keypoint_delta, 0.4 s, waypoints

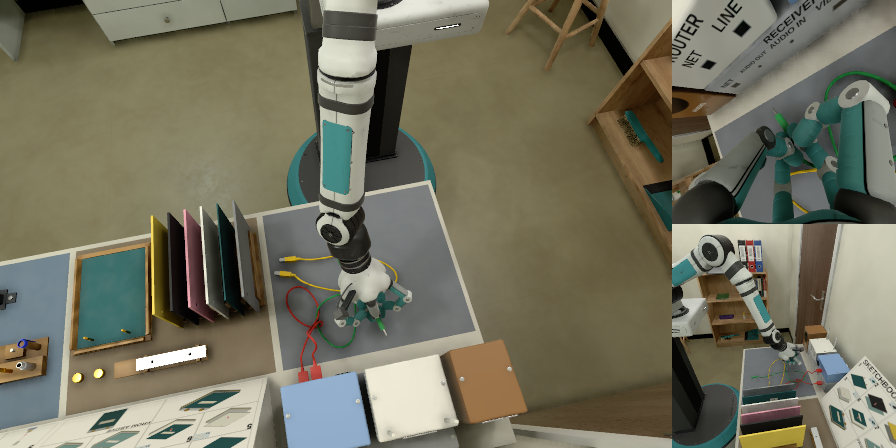R 52 874 174, 28 81 -51, -19 57 80, 14, tips 0 21 118, 26 -8 108, 9 7 146, -10 9 147, -26 -9 108. Base. Camera 927, -3 91 40, 100 4 0

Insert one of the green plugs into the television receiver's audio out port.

R527501472465509501477493480i500500500m494500498r507497497l500500500 B500501500
